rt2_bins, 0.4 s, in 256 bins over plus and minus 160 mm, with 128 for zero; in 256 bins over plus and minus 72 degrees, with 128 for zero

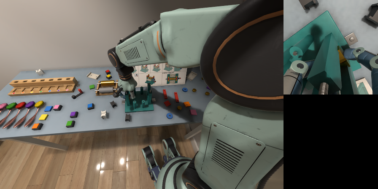R 404 137 59, -4 -4 -100, 98 21 -4, 15, tips 0 -7 146, 29 16 146, -5 4 147. Base. Camera 77 185 507, 57 -20 -80, -34 -94 0

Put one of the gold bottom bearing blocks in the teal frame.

0 128 128 128 128 128 128 148 128 103 130 135 132 130 102 143 131 128 128 128
